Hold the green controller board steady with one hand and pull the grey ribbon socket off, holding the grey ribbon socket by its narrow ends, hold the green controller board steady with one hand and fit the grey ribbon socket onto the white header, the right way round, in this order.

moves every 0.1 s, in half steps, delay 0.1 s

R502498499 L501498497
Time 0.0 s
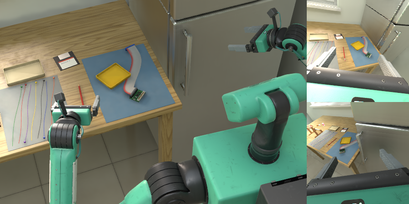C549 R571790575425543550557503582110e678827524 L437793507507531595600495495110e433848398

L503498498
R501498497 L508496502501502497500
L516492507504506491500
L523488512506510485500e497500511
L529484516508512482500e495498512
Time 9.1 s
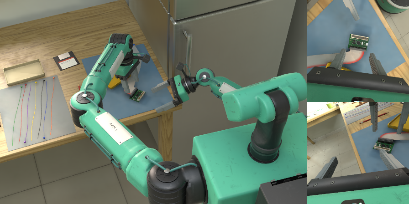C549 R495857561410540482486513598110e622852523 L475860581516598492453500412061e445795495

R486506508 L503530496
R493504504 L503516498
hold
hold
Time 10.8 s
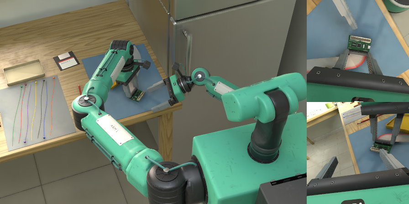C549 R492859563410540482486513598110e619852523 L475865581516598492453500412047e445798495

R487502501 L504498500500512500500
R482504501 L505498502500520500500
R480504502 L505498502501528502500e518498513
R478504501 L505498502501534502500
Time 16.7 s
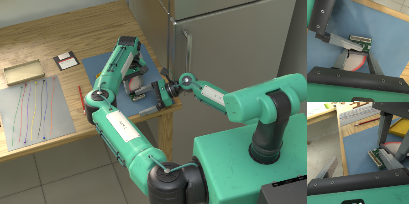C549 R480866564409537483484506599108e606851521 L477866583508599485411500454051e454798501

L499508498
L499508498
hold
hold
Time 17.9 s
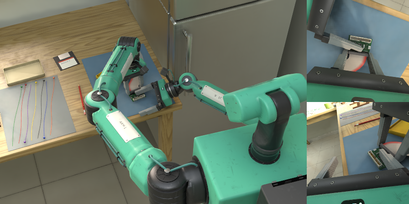C549 R480865564409537483484506599108e606851521 L477866583508599485411500454051e454798501

hold
L500498500
L500496500
hold
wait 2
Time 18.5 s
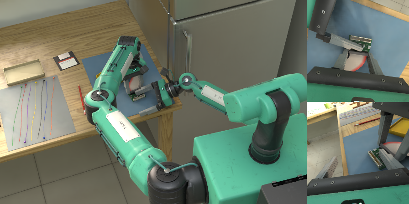C549 R480865564409537483484506599109e606851521 L477865583508599485411500454049e454798501

hold
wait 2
R500500500500500500500
hold
hold
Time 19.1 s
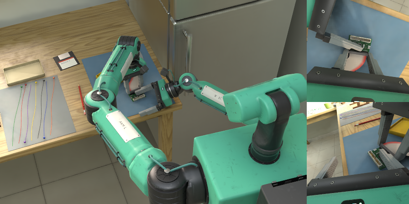C549 R480866564408536484484504599110e607851520 L477866583508599485411500455049e454798501

hold
R503500496
R503502496496500497500 L501500497500500500460
R503506496491500491500 L501500497500500500460
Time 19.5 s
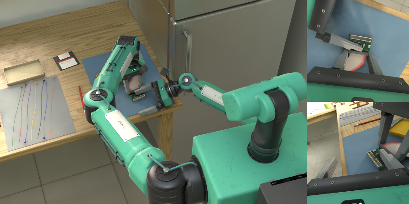C549 R480865565408537484484505599110e607851521 L477866583508599485411500454049e454798501

R504514495485500485500 L501500497500500500460
R505524497487500489500 L501500497500500500490
R507534496492500493500 L501500497500500500490
R506540494 L501500497498500501490
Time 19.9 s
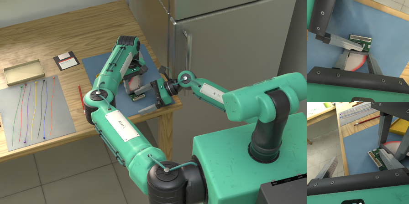C549 R480865564410539482485510598109e606849522 L477866583508599485411500454047e454798501

R506544494
R506544494
hold
hold
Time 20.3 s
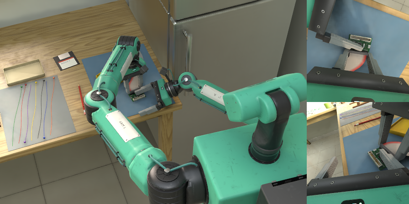C549 R480865564409538483484507599109e606850521 L477866583508599485411500454047e454798501

hold
hold
hold
L500500500500500500500
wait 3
L500500500500500500511
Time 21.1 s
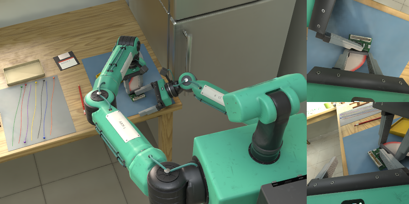C549 R480865564409537483484506599109e606850521 L477866583508599486411500454047e454798501

hold
hold
hold
L500500500
L502500495
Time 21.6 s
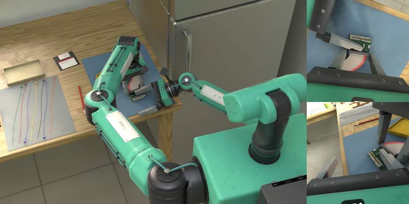C549 R480865564409537483484506599109e606850521 L477866583508599486411500454058e454798501

L502502492497500499500
hold
hold
hold
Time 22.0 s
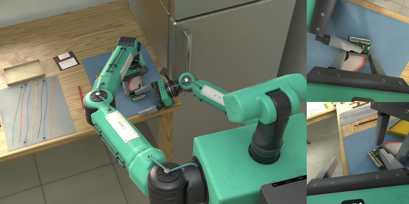C549 R480865564409537483484506599109e606850521 L477866582508598485411500454058e454798500

L500500500500500500460
L500500500500500500460
L498500501500500500460
L498500501500500500490
L498500501500500500490
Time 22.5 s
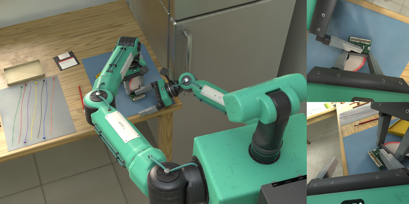C549 R480865564409537483484506599109e606850521 L477866582508598485411500454050e453798500

L500502500500500500490
L500502500500500500490
L500502500500500500490
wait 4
L500498500
L500494500
L500490500
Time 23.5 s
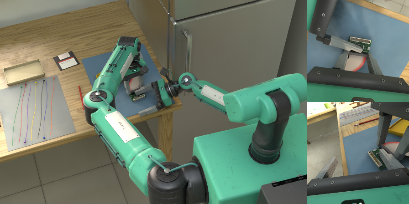C549 R480865564409537483484506599109e606850521 L477865582508599485411500454047e453798500

L500486500
L500484500
L500482500
L500482500
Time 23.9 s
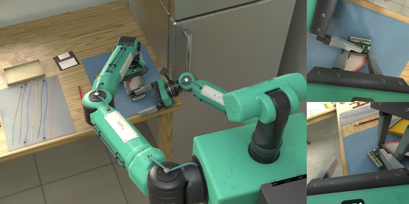C549 R480865564409537483484506599109e606850521 L477864582508599485411500454047e453797500

L499488498
L499500498
hold
hold
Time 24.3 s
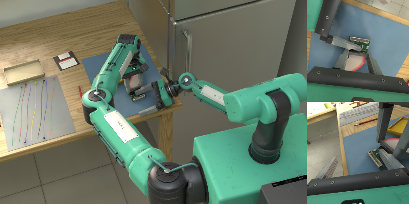C549 R480865564409537483484506599109e606850521 L477862582508599485411500454047e452797500

hold
hold
hold
L501502502
hold
L500502500
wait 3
R504528495 L500494500
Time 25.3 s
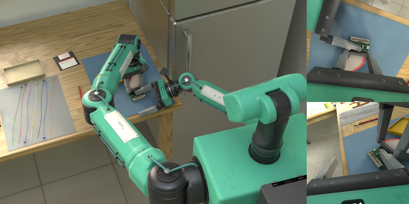C549 R480865564409537483484506599109e606850521 L477862582508599485411500454047e453797500

R505516497 L501488497501500502500
R505504497 L501486497
R507492496 L499490498
R514484497 L501490497
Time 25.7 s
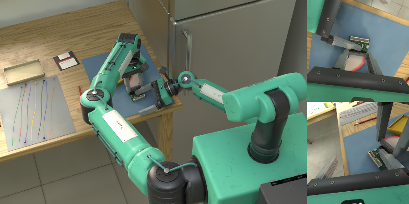C549 R480865564410540482485510598110e607849522 L477861582507599485411500454047e451796499

R522476499 L503492496
R540470498 L503492496500506500500
R558468493 L503496496500514500500
R566470484 L503498498500524500500
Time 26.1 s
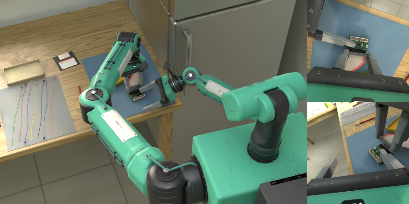C549 R488859564411541481485514598110e615849525 L477859582507599485409500459047e451795499

R562472475 L503500498500532500500
R550478470 L503498496498538501500
R537484472 L502498495498546501500e516492512
R524490482 L503498496500556500500
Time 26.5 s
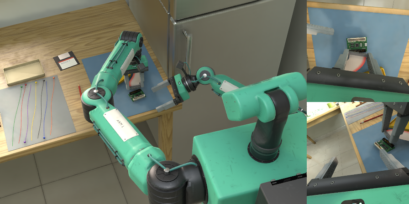C549 R499854559411541481485514598110e627850524 L477859581502599483401500485047e453794501

R515494489 L504498495500564500500
R507494496 L503498494500568500500
R503498498 L504500491500572500500
L506498490498572501500e502496499
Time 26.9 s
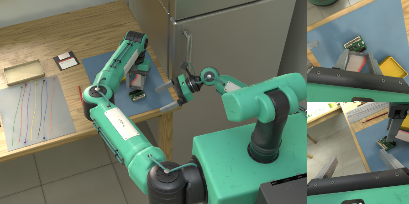C549 R500854558411541481485514598110e629851524 L478860581494599485406500535047e453793500

L506498490498574501500e500492500
R501498497 L506498490500574500500e494492497
L505500488499574498500e490496494
L505498488498574501500e488496491
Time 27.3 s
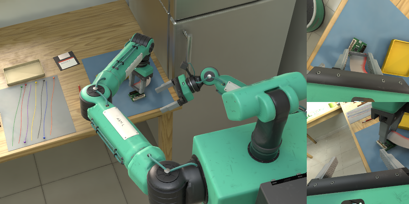C549 R501854558411541480485514598110e629850524 L479860579486599490438500579047e450791499

L507498487500572500500e486496492
L507498487500574500500e486498492
Re495502498 L507498487499574498500e484494488
L508500489497574499500
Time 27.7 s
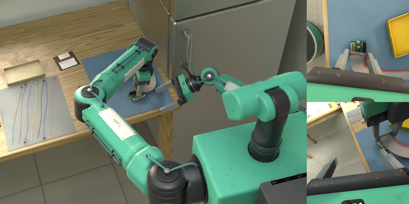C549 R500854558411541480485514598110e629850524 L480860576483599498488500599047e446789496

L506500490498574501500
L506496490500574500500
L504498491500572500500
L504498491499572498500e482496485
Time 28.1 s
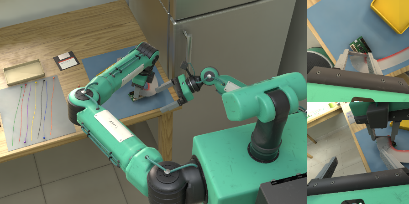C549 R500854558411541480485514598110e629851524 L481860575484598507542500591047e441789493

L503500494499572498500e482494485
L503498496500568500500
L503498496500562500500
L503496496500548500500
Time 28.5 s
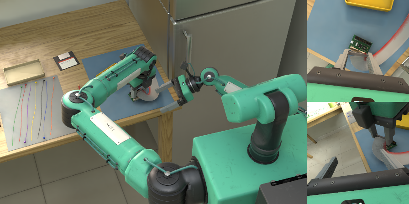C549 R500854558411541480485514598110e629852524 L481860574489598513577500564047e438788490

L503500496500534500500
L501498497500518500500
hold
L502498499
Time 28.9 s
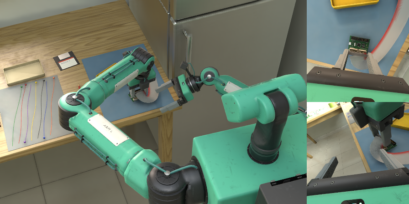C549 R500854558411541480485514598110e629852524 L481860574492598515589500546047e436788488

hold
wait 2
L503496496
L503494496
L503494496
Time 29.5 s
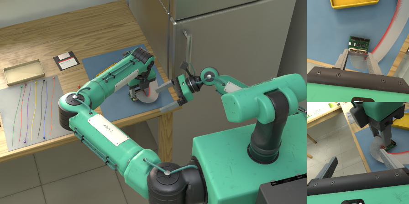C549 R500854558411541480485514598110e629852524 L482860574492598515589500546047e436788488

hold
hold
hold
hold
hold
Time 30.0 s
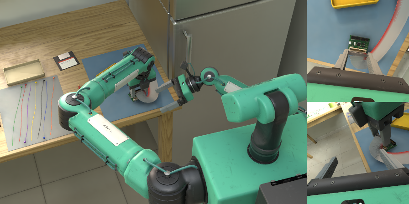C549 R500854558411541480485514598110e629852524 L482859573492598515589500546047e436788488

hold
hold
R493504513498496501500 L502500499
R483510528497494499500
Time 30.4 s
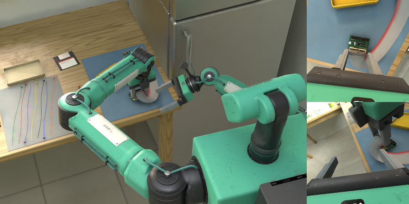C549 R500854559411541479484514598110e627851524 L482859573492598515589500546047e436788488

R472516536496492497500 L500504500
R463520537497494499500 L500506500
R452522525497496499500 L500506500
R444524511 L500506500500502500500
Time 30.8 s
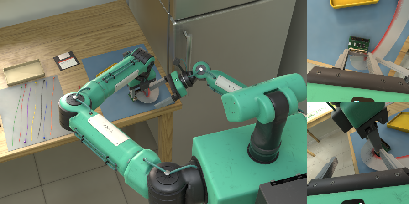C549 R492859566413541474480517596109e615848527 L481861574492598515589500546047e436789488

R449526499 L502506499
R461526492 L503504501
R483526498 L502504499
R497526499 L502502499
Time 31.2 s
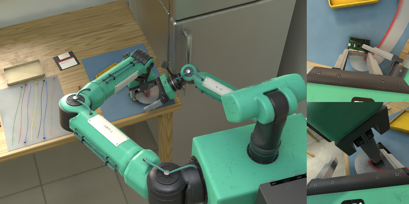C549 R483864566413541474479517596108e607847526 L481862574492599515589500545047e437790488

R503534498 L503502501
R502542499 L499504503
R502542499
hold
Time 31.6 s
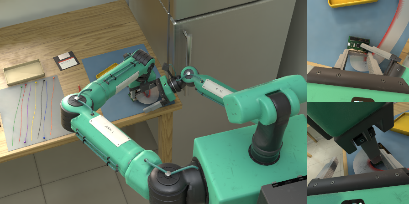C549 R483865566411539476479513597108e606848525 L482863574492598515589500545047e437790489

R503540498
hold
L500500500
hold
L498502501501500502500
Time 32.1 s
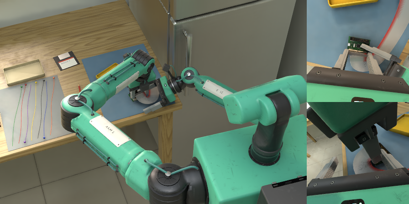C549 R483865566411538476479511597107e607848524 L482863574492598515589500545047e437791489

L497502499507500505500
L497502499509500504500
R503538496 L497500499505500502500
L498502501
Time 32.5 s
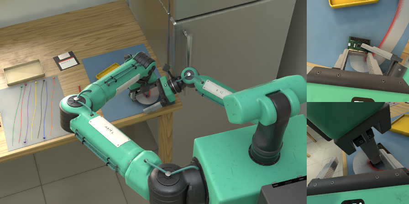C549 R483865566411538476479511597108e607848524 L481863574489598519589501545047e436790488

hold
hold
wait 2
L497502504
hold
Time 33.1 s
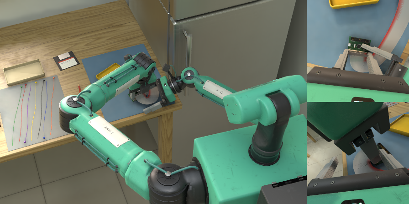C549 R483865566411538476479511597108e607848524 L481863574489597520589501545047e436791488

hold
hold
L499500498
hold
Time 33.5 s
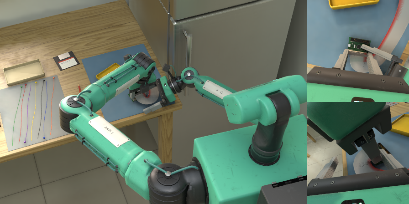C549 R483865566411538476479511597108e607848524 L481863574489597520589500545047e436791488

L500502500
L500504500
L500508500
L498512501
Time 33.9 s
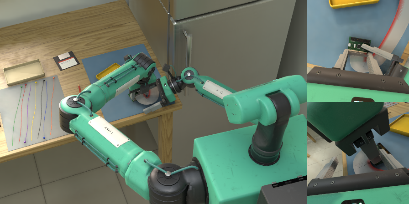C549 R483865566411538476479511597108e607848524 L481864574489597520589500545047e436791488

L497514499
L497516499
hold
hold
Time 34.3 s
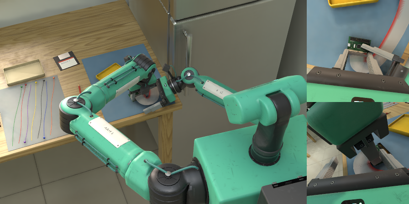C549 R483865566411538476479511597108e607848524 L481865574489597521589500545047e436792488

hold
L497518499
L497522499
L497524499
L497526499
L497528499
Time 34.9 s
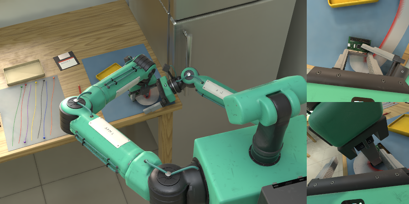C549 R483865566411538476479511597109e606848524 L481865574489597521589500545048e436792488

L497530499
L497532499
R502538499 L497534499
hold
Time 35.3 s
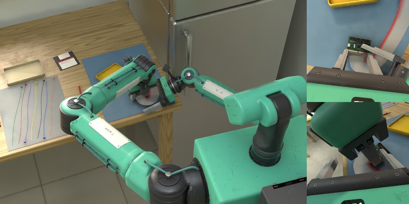C549 R483865566411538476479511597109e606848524 L481865574489597521589500545047e436792488

L497532499
L497522499
L497512499
L497504499
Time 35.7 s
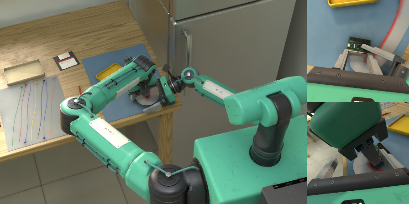C549 R483865566411538476479511597108e606848524 L481865574489597521589500545047e436792488

L497498499
L498496501
hold
hold
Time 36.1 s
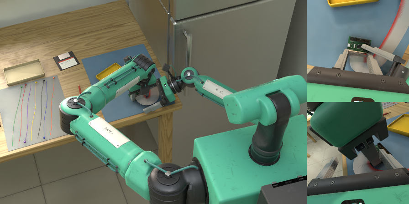C549 R483865566411538476479511597107e607848524 L481865574490598520589500545047e436792488

L498498501501500502510
L498496501501500502507
L497490499497500499500
L500488500494500497500
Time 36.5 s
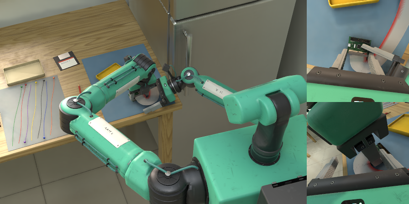C549 R483865566411538476479511597108e607848524 L481864574490598520589500545054e436792488

L500490500484498493500e511492512
L502496499475498489500e519496517
L502498499474498487500
L502498499479500487500
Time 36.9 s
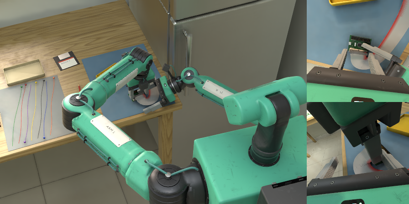C549 R483865566411538476479511597107e607849524 L482862574497600505589500546054e439791491

L499500498487500493500
hold
hold
hold
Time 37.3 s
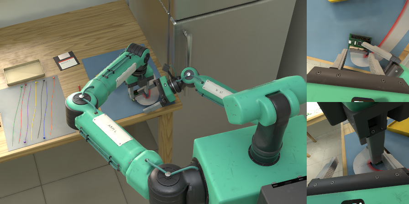C549 R483865566411538476479511597108e607849524 L482862573500600500589500546054e440791492

hold
hold
L498504501
hold
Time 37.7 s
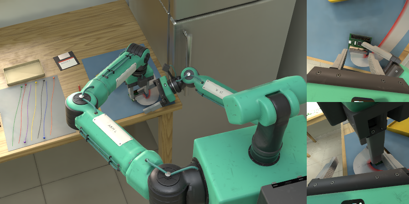C549 R483865566411538476479511597108e607849524 L482862573500600500589500546054e440791492

hold
hold
L501502502500500500472
hold
hold
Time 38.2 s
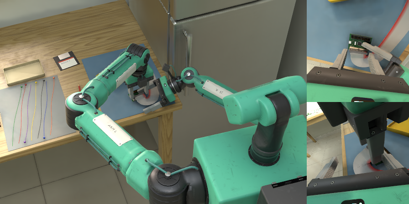C549 R483865566411538476479511597108e607849524 L482862573500600500589501546047e440792492

L500504500
L500510500
L498514501
L498518501
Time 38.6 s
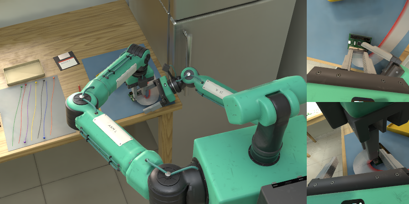C549 R483865566411538476479511597108e607849524 L482863573500600500589500546026e441792492

L498526501
L498532501
L498536501
L498536501
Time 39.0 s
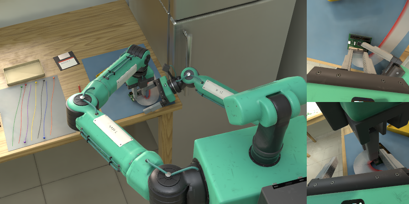C549 R483865566411538476479511597109e606848524 L482864573500600500589500546026e441793492

L497540499
hold
hold
L497530499
L498520501
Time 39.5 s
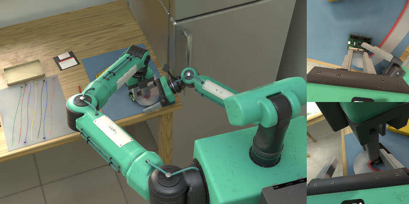C549 R483865566411538476479511597109e606848524 L482864573500600501589500546026e441793492

L498508501
L498498501
L498496501
hold
